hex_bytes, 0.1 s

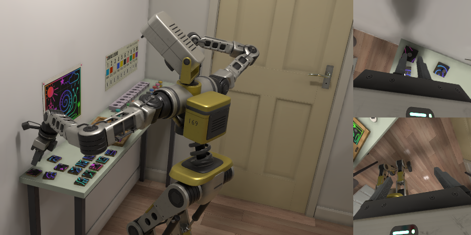R 119 648 1997, 0 100 0, 65 0 76, 110. L -477 845 1440, -37 93 5, 14 0 99, 26. Base. Camera 904, 3 39 92, 100 -9 0

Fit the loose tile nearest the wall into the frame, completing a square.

8008008008008008000007F27EA8438008067EBC2A800800800
